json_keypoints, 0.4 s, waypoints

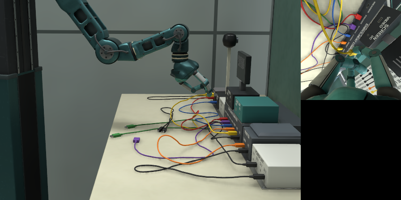R 622 101 142, 64 19 -75, 70 25 66, 23, tips 0 30 106, 13 7 151, -13 8 151. Base. Camera 907 -1414 480, -30 92 -23, 95 31 1
{"arm": {"points": [545.9, 78.5, 232.0, 607.2, 95.3, 128.0, 637.5, 106.2, 156.6], "thumb": [0.0, 29.5, 106.4], "index": [12.6, 7.3, 150.7], "middle": [-13.4, 7.7, 151.0]}, "base": [0.0, 0.0, 0.000]}

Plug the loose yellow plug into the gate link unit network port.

{"arm": {"points": [592.0, 34.3, 240.2, 658.9, 52.2, 141.2, 678.9, 59.4, 160.1], "thumb": [0.0, 29.1, 106.3], "index": [-1.5, -1.2, 142.7], "middle": [1.0, -0.9, 143.0]}, "base": [-0.1, 0.0, 0.001]}
